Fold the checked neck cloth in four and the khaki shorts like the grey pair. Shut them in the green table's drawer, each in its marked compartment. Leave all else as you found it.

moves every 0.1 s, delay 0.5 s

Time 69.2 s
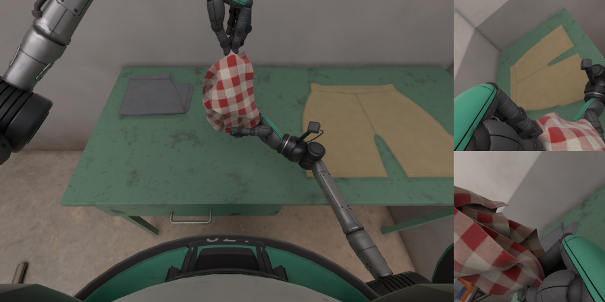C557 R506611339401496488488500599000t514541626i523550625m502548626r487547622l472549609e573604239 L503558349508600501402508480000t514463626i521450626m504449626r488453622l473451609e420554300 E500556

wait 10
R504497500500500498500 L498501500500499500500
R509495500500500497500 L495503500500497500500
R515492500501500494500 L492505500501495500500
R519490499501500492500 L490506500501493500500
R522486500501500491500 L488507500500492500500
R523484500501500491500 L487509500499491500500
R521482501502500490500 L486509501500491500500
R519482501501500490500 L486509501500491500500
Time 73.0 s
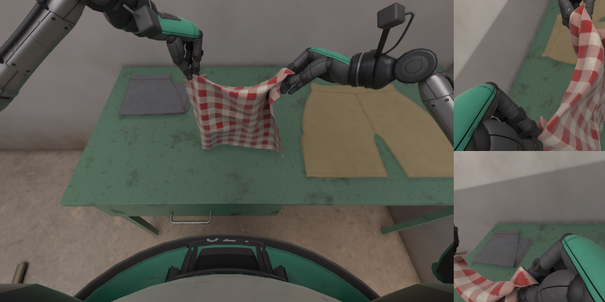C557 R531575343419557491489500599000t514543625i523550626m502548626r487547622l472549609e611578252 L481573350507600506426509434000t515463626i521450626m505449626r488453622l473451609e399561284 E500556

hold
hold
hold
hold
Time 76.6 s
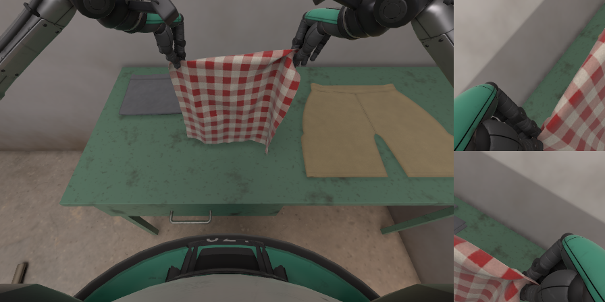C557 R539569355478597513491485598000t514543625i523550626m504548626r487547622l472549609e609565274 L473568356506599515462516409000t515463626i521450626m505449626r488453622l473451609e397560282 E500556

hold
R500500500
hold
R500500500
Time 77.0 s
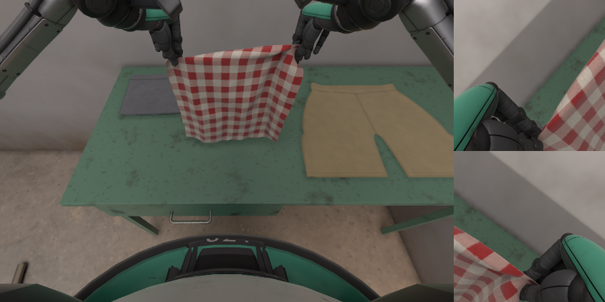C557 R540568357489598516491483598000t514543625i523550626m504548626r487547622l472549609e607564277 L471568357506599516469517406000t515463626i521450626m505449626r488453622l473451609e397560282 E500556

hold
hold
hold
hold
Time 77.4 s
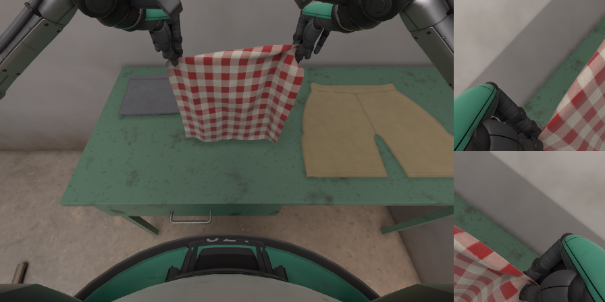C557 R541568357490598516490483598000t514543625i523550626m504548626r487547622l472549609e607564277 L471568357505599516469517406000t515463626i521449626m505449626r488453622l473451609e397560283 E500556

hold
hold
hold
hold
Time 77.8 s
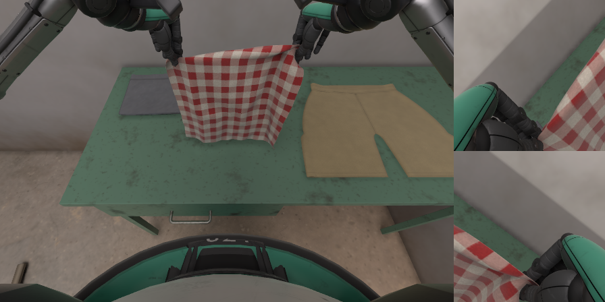C557 R541568357490598516490483598000t514543625i523550626m504548626r487547622l472549609e607564277 L471568357505599516469517406000t515463626i521449626m505449626r488453622l473451609e397560283 E500556

hold
hold
hold
hold
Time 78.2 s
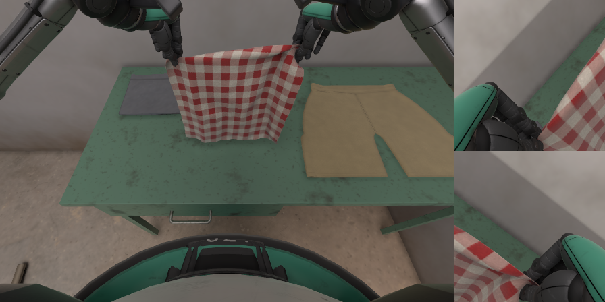C557 R541568357490598516490483598000t514543625i523550626m504548626r487547622l472549609e607564277 L471568357505599516469517406000t515463626i521449626m505449626r488453622l473451609e397560283 E500556

hold
hold
hold
hold
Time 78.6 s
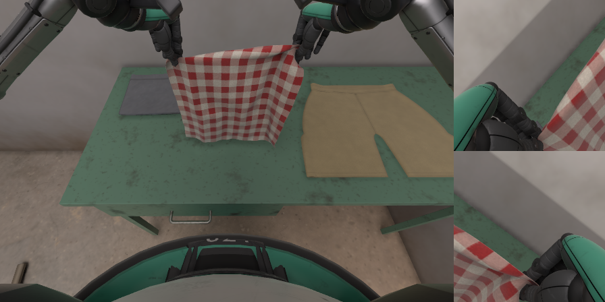C557 R541568357490598516490483598000t514543625i523550626m504548626r487547622l472549609e607564277 L471568357505599516469517406000t515463626i521449626m505449626r488453622l473451609e397560283 E500556

hold
hold
hold
R500500495498500500500 L500501495499500500500
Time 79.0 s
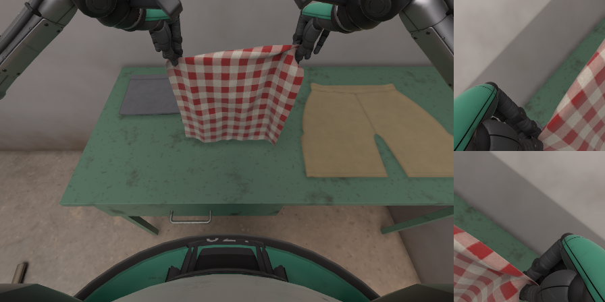C557 R541568357490598516490483598000t514543625i523550626m504548626r487547622l472549609e607564277 L471568357505599516469517406000t515463626i521449626m505449626r488453622l473451609e397560283 E500556

R500501490496500499500 L500501490497500501500
R500502483494501499500 L500502483494499502500
R500502478493501498500 L500502478492499503500
R500503474491501498500 L500503474491499503500
R500503473490501498500 L500503472490498503500
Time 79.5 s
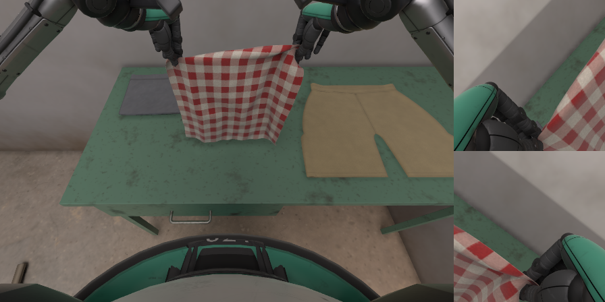C557 R541568357490598516490483598000t514543625i523550626m504548626r487547622l472549609e607564277 L471568357505599516469517406000t515463626i521449626m505449626r488453622l473451609e397560283 E500556

R500504472489501497500e503495500 L500503472490498503500
R500504472489501497500 L501504472490499503500
R500504473489501497500 L500504472490499503500
R500504473489501498500e504493500 L500504472489498503500
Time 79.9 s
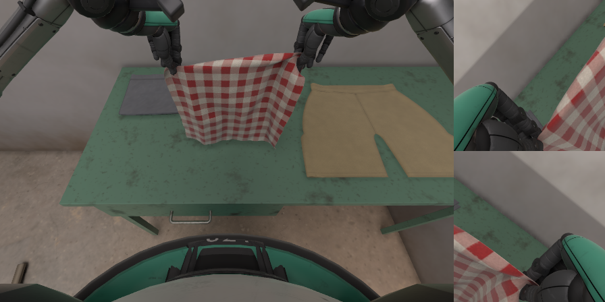C557 R541569349492599508491492599000t514543625i523550626m504548626r487547622l472549609e608563276 L471569349502600507470508405000t515463626i521449626m505449626r488453622l473451609e397559282 E500556

R500503472489501498500e508487499 L500503472489498503500
R501503472489501498500e508485499 L501503472490499503500e499493502
R501504472490501498500e507486499 L501504472490499503500e496488501
R500504473490501497500e507486499 L500504473490499503500e494485502
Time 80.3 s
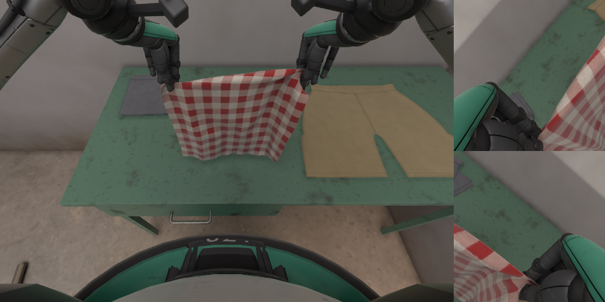C557 R541571337495600493493507600000t515543625i523550626m504548626r487547622l472549609e609562276 L472571337499600494472494404000t515463626i521449626m505449626r488453622l473451609e397559283 E500556

R500504474490501498500e506486499 L500504474490499503500e495486502
R500503476490501498500e506487499 L500503476491498503500t502476491e496487501
R500503481492501498500e504489498 L500503481493498502500e497489501
R500501487495500499500e503492499 L500501487495499501500e498492500
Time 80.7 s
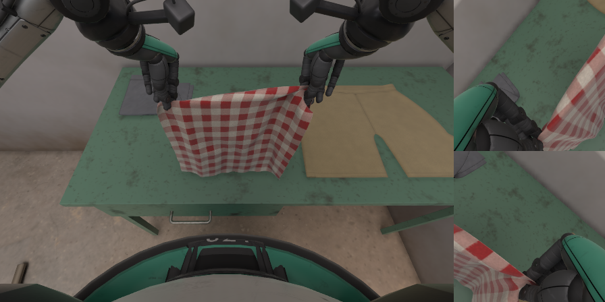C557 R541572325498598478495522597000t515543625i523550626m504548626r487547622l472549609e611558276 L472572325495598480475479406000t515463626i521449626m505449626r488453622l473451609e397558283 E500556

R500501493497500500500e502496499 L500501493e499496500
R500500498
L500500500499500500500
hold
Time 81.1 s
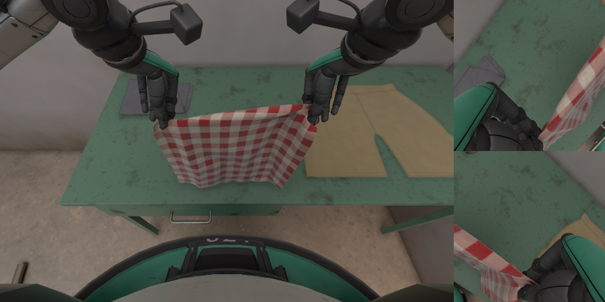C557 R541574314501594466497534594000t515543625i523550626m504548626r487547622l472549609e614552275 L472574314492594467478466409000t515463626i521449626m505449626r488453622l473451609e395552284 E500556

hold
hold
hold
hold
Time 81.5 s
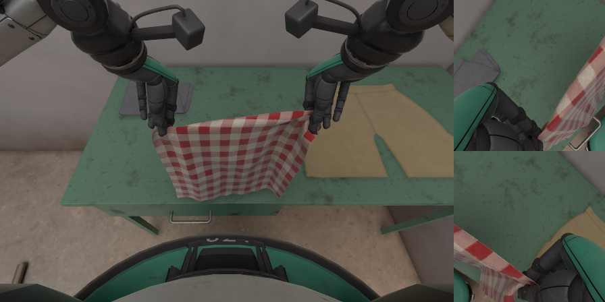C557 R541574311501593462498538593000t515543625i523550626m504548626r487547622l472549609e615550275 L472574311492593464479463410000t515463626i521449626m505449626r488453622l473451609e394550284 E500556

hold
hold
hold
hold
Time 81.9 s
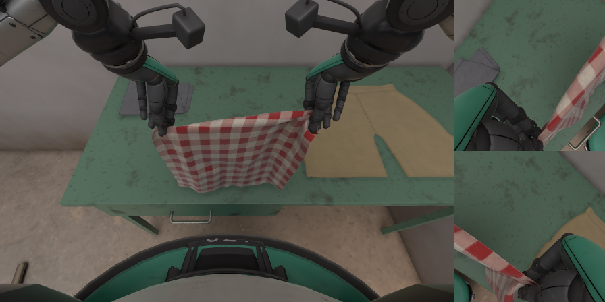C557 R541574312501593462497538593000t515543625i523550626m504548626r487547622l472549609e615550275 L472574312492593463479462410000t515463626i521449626m505449626r488453622l473451609e394550284 E500556

hold
hold
hold
hold
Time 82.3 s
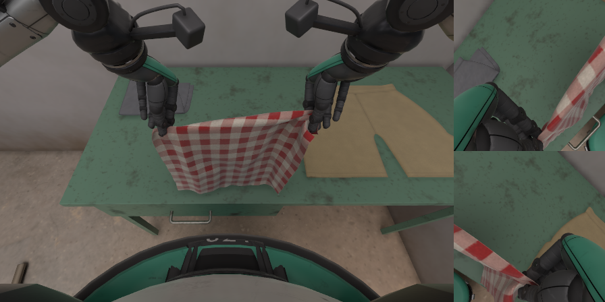C557 R541574312501593462497538593000t515543625i523550626m504548626r487547622l472549609e615550275 L472574312492593463479462410000t515463626i521449626m505449626r488453622l473451609e394550284 E500556

hold
hold
hold
hold
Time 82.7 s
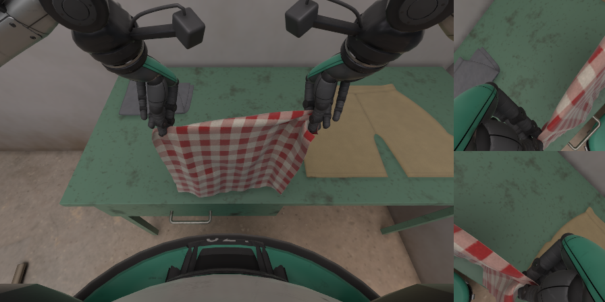C557 R541574312501593462497538593000t515543625i523550626m504548626r487547622l472549609e615550275 L472574312492593463479462410000t515463626i521449626m505449626r488453622l473451609e394550284 E500556

hold
hold
hold
hold
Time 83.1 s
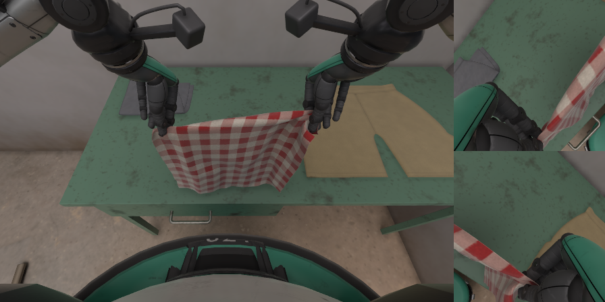C557 R541574312501593462497538593000t515543625i523550626m504548626r487547622l472549609e615550275 L472574312492593463479462410000t515463626i521449626m505449626r488453622l473451609e394550284 E500556

hold
hold
hold
hold
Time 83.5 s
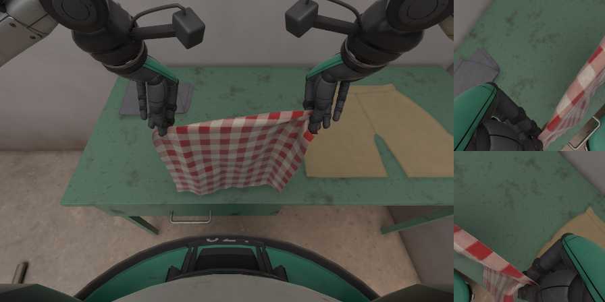C557 R541574312501593462497538593000t515543625i523550626m504548626r487547622l472549609e615550275 L472574312492593463479462410000t515463626i521449626m505449626r488453622l473451609e394550284 E500556

hold
hold
hold
hold
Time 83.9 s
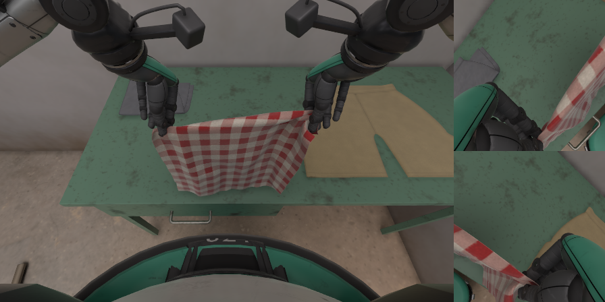C557 R541574312501593462497538593000t515543625i523550626m504548626r487547622l472549609e615550275 L472574312492593463479462410000t515463626i521449626m505449626r488453622l473451609e394550284 E500556

hold
hold
hold
hold
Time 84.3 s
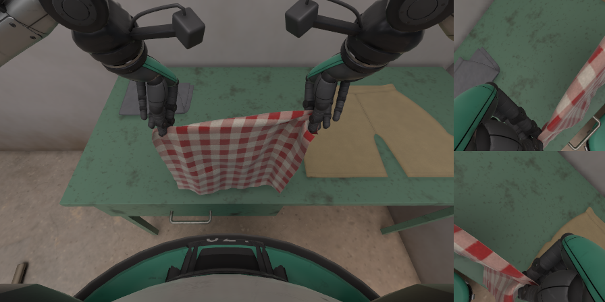C557 R541574312501593462497538593000t515543625i523550626m504548626r487547622l472549609e615550275 L472574312492593463479462410000t515463626i521449626m505449626r488453622l473451609e394550284 E500556

hold
R500504502501500500500 L500503502501500500500
R500508504503500500500 L500508504503500500500
R501513506504500500500 L500513507504500499500
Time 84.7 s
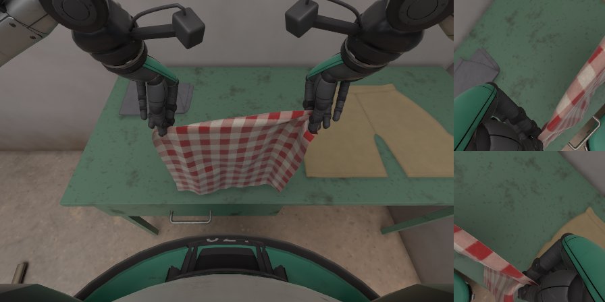C557 R541574312501593462497538593000t515543625i523550626m504548626r487547622l472549609e615550275 L472574312492593463479462410000t515463626i521449626m505449626r488453622l473451609e394550284 E500556

R501517509505500500500 L501517509505500498500
R501521513506500500500 L501521512506500498500
R501523517508500500500 L501524516507500498500
R502525521508500500500 L501525522508500498500
R502525525508500500500 L501525525508500498500
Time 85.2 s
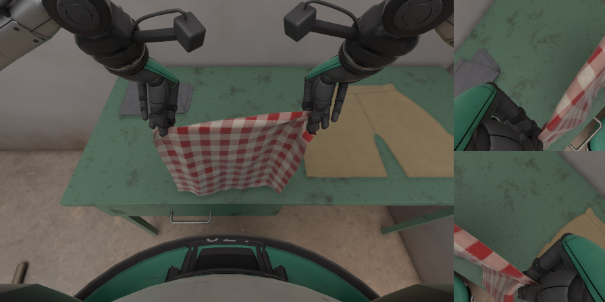C557 R541576312501593464497536593000t515543625i523550626m504548626r487547622l472549609e615550274 L472576312491593465479464409000t515463626i521449626m505449626r488453622l473451609e394551283 E500556

R502524528508500500500 L502524528508500498500
R502523529508500501500 L502524529508500498500
R502524529508500500500 L502524529508500498500
R502525528507500499500 L502525528507500498500
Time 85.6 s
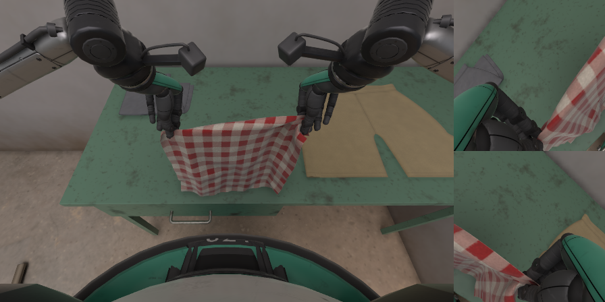C557 R541584318501596472497528596000t515543625i523550626m504548626r487547622l472549609e616553271 L472584318494596472478472407000t515463626i521449626m505449626r488453622l473451609e392554280 E500556

R501526528506500499500 L502525528506500498500
R501527527506500498500 L501526527505500499500
R501528526506500497500 L501527526505499499500e507508503
R501528526505500497500 L502528526505499499500e508508503
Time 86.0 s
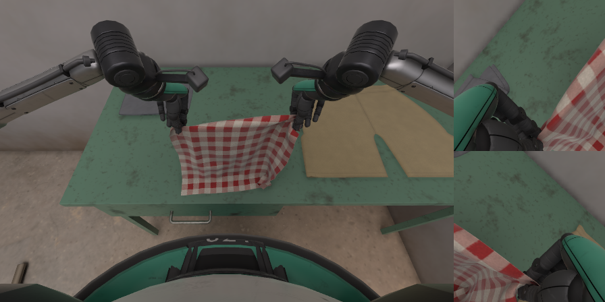C557 R542594329501598482497518598000t515543625i523550626m504548626r487547622l472549609e616556270 L473594329496598483477482404000t515463626i521449626m505449626r488453622l473451609e392558278 E500556

R501528526505501497500 L502528526505500498500
R501527525505500497500 L502528526505500498500
R500528525505500497500 L502528525505500499500
R501527525505500497500 L502528525505499499500
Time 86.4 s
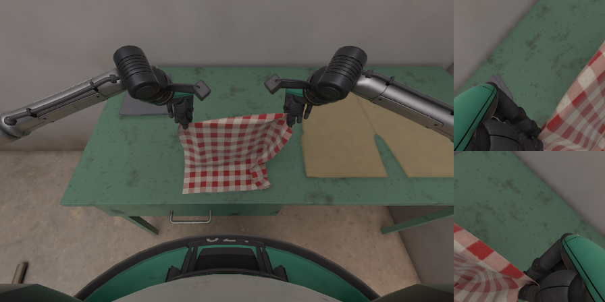C557 R543605341503599490497510599000t515543625i523550626m504548626r487547622l472549609e613561272 L473605341498600491476490403000t515463626i521449626m505449626r488453622l473451609e395562279 E500556

R501527525505500497500e487508509 L502529525504500499500
R501527525504500497500 L502529525504500499500
R501527525504500497500 L502528526504500499500
R500527525504500497500 L501528526504499498500
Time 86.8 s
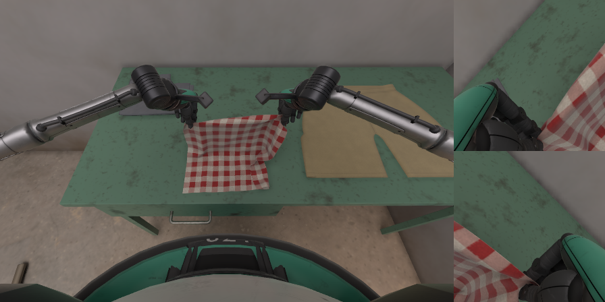C557 R544617351507600497497503600000t515543625i523550626m504548626r487547622l472549609e608566274 L474617352499600497476497403000t515463626i521449626m505449626r488453622l473451609e398566280 E500556

R501525525504500497500 L502528525504499498500
R501523525504499497500 L502528525504500499500
R501519525505499496500 L502526524504500499500e521506509
R500516524505499495500 L501523523504500499500
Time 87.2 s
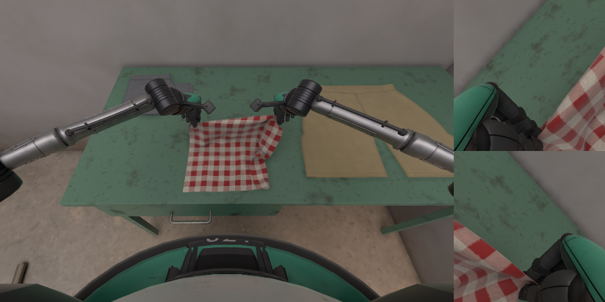C557 R544628362512599502497498600000t515543625i523550626m504548626r487547622l472549609e602570278 L475629362500600502476502403000t515463626i521449626m505449626r488453622l473451609e404571282 E500556

R500512521504500495500 L501518521504499499500
R500509517503500496500 L502515517504499499500
R500506512503500497500 L501511513
R500504508503500497500 L501507509502500500500
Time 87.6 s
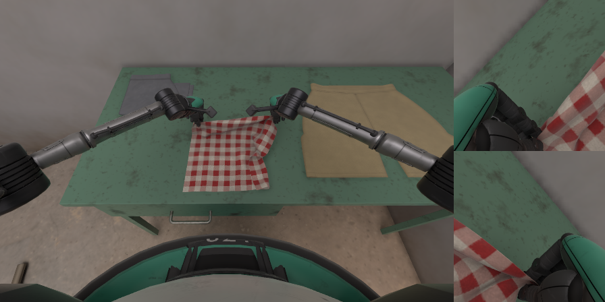C557 R545639372517598507496493600000t515543625i523550626m504548626r487547622l472549609e594574282 L475640372502600507477507403000t515463626i521449626m505449626r488453622l473451609e412575284 E500556

R500501504 L501503505
R500500502
hold
hold
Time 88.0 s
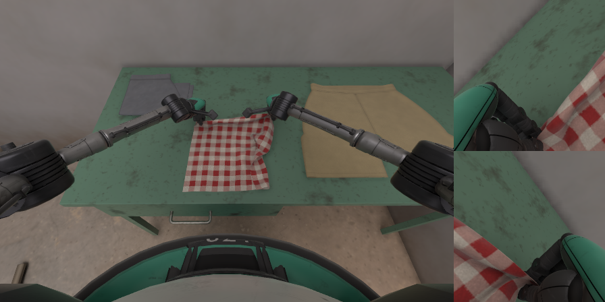C557 R545645381523597512494489599000t515543625i523550626m504548626r487547622l472549609e586576286 L476649381503599512477512403000t515463626i521449626m505449626r488453622l473451609e420577287 E500556

hold
hold
Rt502517494i497491496m501497497r500502500l500502500
Rt501501498i499506501m500509500r500507500l498509501
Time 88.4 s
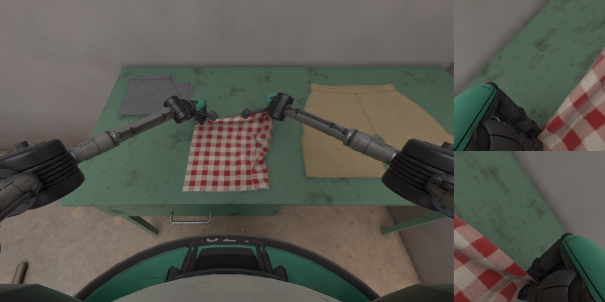C557 R545646383526596514494487599000t515543625i523550626m504548626r487547622l472549609e584576287 L476651384503599513477513404000t515463626i521449626m505449626r488453622l473451609e423577288 E500556

Rt501483500i499518501m500521500r498526502l499521501
Rt502481500i500523500m500522500r499528502l500522500
Rt501478499i499519499m500516499r501518500
Rt500488499i499510498m500508499r502505498l501508499
Rr501500498l501504499
hold
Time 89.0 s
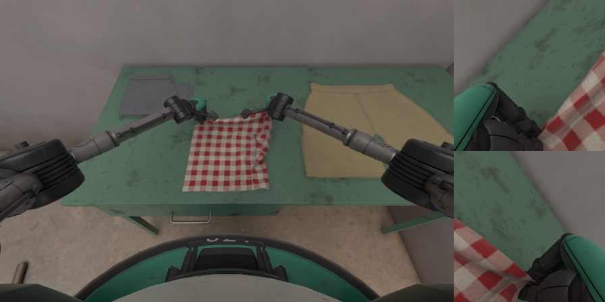C557 R545646383525596515494486599000t514542625i522551626m504551626r487550621l471552610e583576287 L476651384503599513477514404000t515463626i521449626m505449626r488453622l473451609e423577288 E500556

hold
hold
hold
R501499500
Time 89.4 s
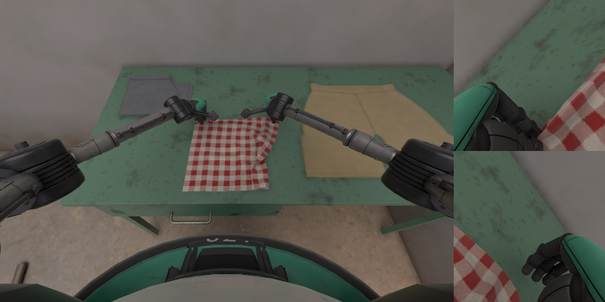C557 R545646383525596515494486599038t515520624i521573626m504573625r487575622l471574610e583576287 L476651384503599513477513404000t515463626i521449626m505449626r488453622l473451609e423577288 E500556

hold
R501499500
R501500500
R502500500
hold
R501500499
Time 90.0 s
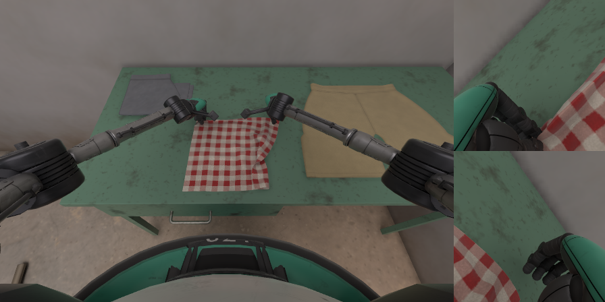C557 R546646383525596515494487599040t515519624i521574625m504574625r488575621l472576609e584576287 L476651384503599513477514404000t515463626i521449626m505449626r488453622l473451609e423577288 E500556

R501500499
hold
R501499500
hold
hold
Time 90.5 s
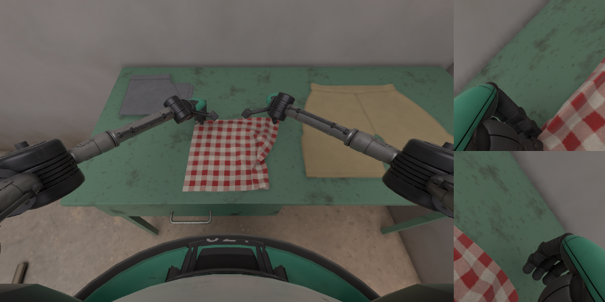C557 R546646384525596515494486599040t515519624i521574625m504574625r488575621l472576609e584576287 L476651384503599513477514404000t515463626i521449626m505449626r488453622l473451609e423577288 E500556

hold
R503495501499500501500
R505489501499500502500
R509482502498500503500
R511477502498500504500e515487501
